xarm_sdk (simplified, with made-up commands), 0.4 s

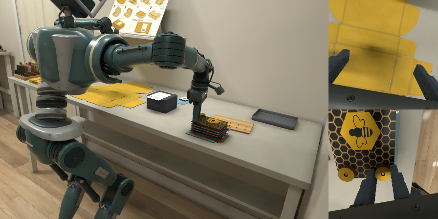R 266 -477 872, -1 1 -100, -96 -27 1, 24. L 400 139 1005, 38 1 -92, 3 -100 0, 110. Base. Camera -565 -916 1251, 76 55 -35, 60 -80 5
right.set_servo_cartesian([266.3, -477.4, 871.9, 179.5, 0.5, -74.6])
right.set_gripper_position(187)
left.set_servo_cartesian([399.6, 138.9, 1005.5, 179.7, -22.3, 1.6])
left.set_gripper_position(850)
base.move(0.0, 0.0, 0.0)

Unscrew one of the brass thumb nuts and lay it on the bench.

right.set_servo_cartesian([267.2, -477.8, 871.8, 180.2, 0.6, -19.5])
right.set_gripper_position(111)
left.set_servo_cartesian([399.8, 138.7, 1005.5, 179.7, -22.3, 1.6])
base.move(0.1, 0.0, 0.0)
